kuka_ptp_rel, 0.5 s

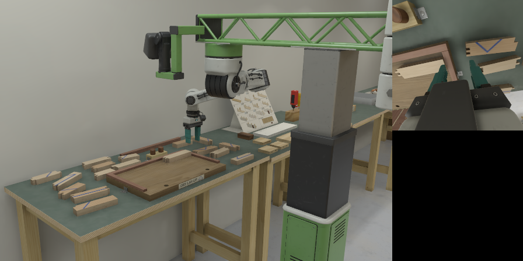R joints 82 87 -111 116 78 -73 38, 729 -252 100, 0 0 -100, -2 -100 0, 56. Torso joints 501. Base. Camera -621 1156 677, 66 -70 -26, -73 -69 1

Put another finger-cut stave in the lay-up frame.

PTP_REL {A1 1.54, A2 -2.18, A3 2.31, A4 -4.80, A5 0.43, A6 -1.96, A7 35.96}
SET_torso({t1 0.8})
